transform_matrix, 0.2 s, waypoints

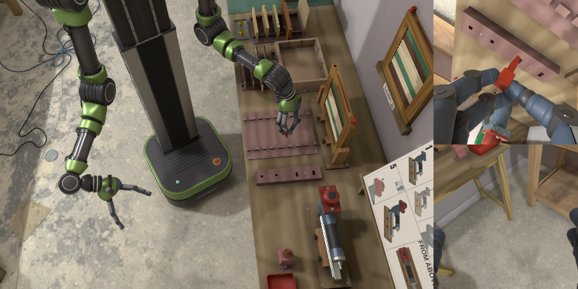R 516 -348 186, 74 37 -56, 41 -91 -6, 126, tips 0 -75 146, 12 74 147, -12 74 147. L 524 311 180, 49 -31 -82, 7 95 -31, 0, tips 0 8 144, 12 -14 147, -12 1 142. Base. Camera 1074 -216 1395, -46 18 -87, 48 88 -7
right matrix: 0.533 0.407 0.742 0.516 0.187 -0.912 0.366 -0.348 0.825 -0.057 -0.562 0.186; gripper: 0.126; thumb: 0.000 -0.075 0.146; index: 0.012 0.074 0.147; middle: -0.012 0.074 0.147
left matrix: -0.868 0.071 0.492 0.524 -0.096 0.947 -0.306 0.311 -0.488 -0.313 -0.815 0.180; gripper: 0.000; thumb: 0.000 0.008 0.144; index: 0.012 -0.014 0.147; middle: -0.012 0.001 0.142
base: 0.000 0.000 0.000

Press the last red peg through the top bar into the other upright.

right matrix: 0.533 0.407 0.742 0.516 0.187 -0.912 0.366 -0.348 0.825 -0.056 -0.562 0.186
left matrix: -0.873 0.067 0.483 0.502 -0.104 0.942 -0.319 0.371 -0.476 -0.329 -0.815 0.213; thumb: 0.000 -0.010 0.134; index: 0.012 0.009 0.136; middle: -0.012 0.009 0.138
